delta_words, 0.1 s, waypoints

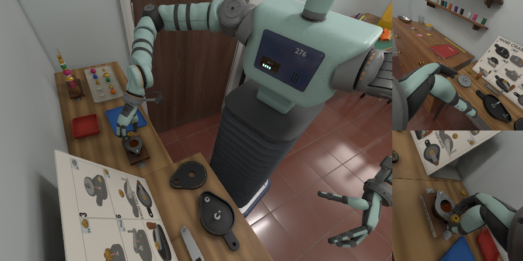R -189 542 438, 1 100 0, -54 1 -84, 25, tips 12 20 105, 20 58 105, 5 58 105. L 342 447 142, -88 45 12, 4 -19 98, 81, tips 13 10 103, 18 -89 104, 3 -89 105. Base. Camera 601, 6 76 65, 100 -8 0

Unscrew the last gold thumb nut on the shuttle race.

R left 1 cw 39 open 1t500500500i500499500m499500500 L near 1 B500500500
